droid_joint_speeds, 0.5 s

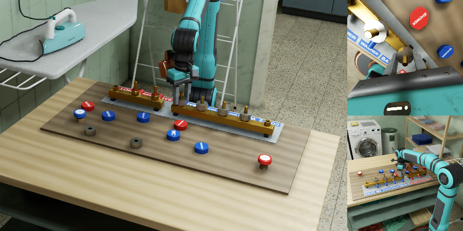R joints -18 -5 111 0 74 130, 572 165 81, 0 0 -100, 93 -37 0, 39. Base. Camera 2171 1005 1004, -77 -42 -48, -50 86 6

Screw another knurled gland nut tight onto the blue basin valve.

[0.00, 0.00, 0.00, 0.00, 0.00, 0.13, 0.73, 0.000, 0.000, 0.000]
